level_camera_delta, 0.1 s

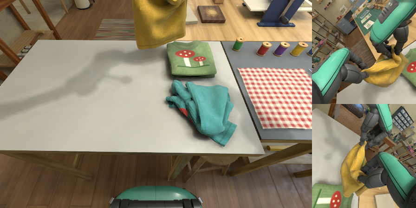R 60 141 463, -14 99 4, -96 -14 25, 0, tips 18 37 125, 21 53 126, 5 51 126, -13 47 122, -28 49 109. L -34 108 445, 0 99 14, -6 14 -99, 1, tips 13 -38 125, 21 -53 126, 9 -54 127, -13 -47 122, -28 -49 109. Base. Head 0 46. Camera 1240, 0 83 56, 100 0 0

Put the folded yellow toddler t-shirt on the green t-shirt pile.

R500500500500500500499t503543474i498474487m500486492r500500500l500500500 L499499499500500500499t508455473i497527486m496517491r500500500l500500500 B500497500
